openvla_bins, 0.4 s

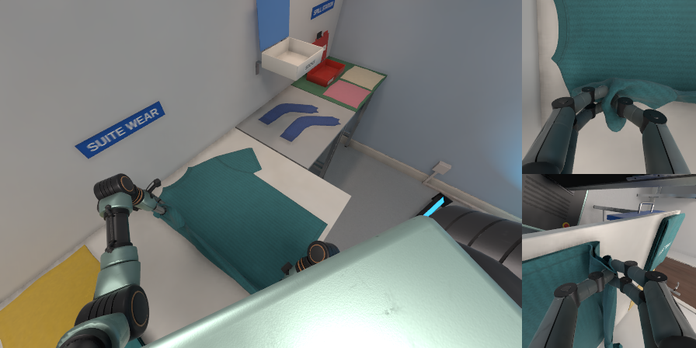R 31 391 633, -62 71 33, -39 10 -92, 0, tips 0 -2 141, 12 10 146, -12 4 144. L -385 128 772, 9 37 92, 78 55 -30, 0, tips 0 8 144, 12 -8 145, -12 -8 145. Base. Head -22 54. Camera 1605, 0 -59 -81

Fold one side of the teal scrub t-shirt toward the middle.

135 125 139 128 128 128 0 128 128 128 128 128 128 128 128 128 151 112 153 147 133 124 0 128 128 128 128 128 128 128 128 128 128 128 128 128 128
